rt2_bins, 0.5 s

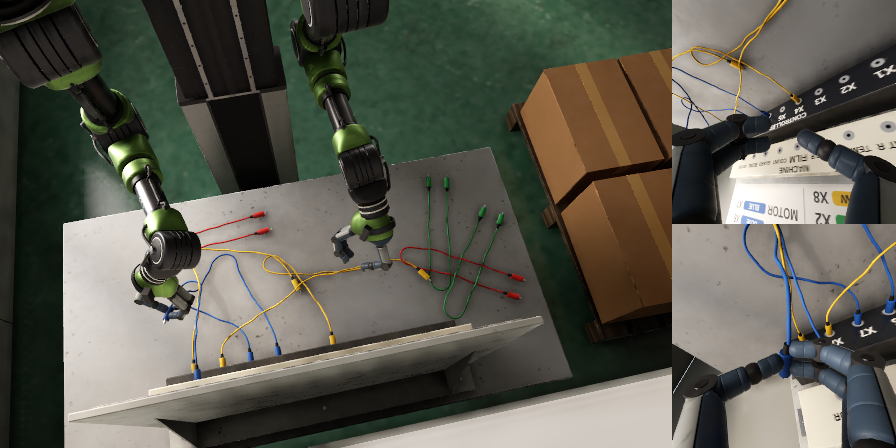R 374 -219 1012, 35 -5 -94, 32 95 7, 4, tips 0 -9 126, 12 13 130, -12 12 131. L 361 198 1064, 38 -38 -84, 71 70 1, 25, tips 0 22 129, 12 -20 130, -12 -20 130. Base. Camera 694 88 2153, -37 8 -93, 19 98 0

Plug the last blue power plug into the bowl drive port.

0 176 187 136 118 153 188 255 128 125 131 128 131 130 128 131 130 128 128 128 128 128 128 205 128 128 128 128 128 128 128 128 128 128 128 128
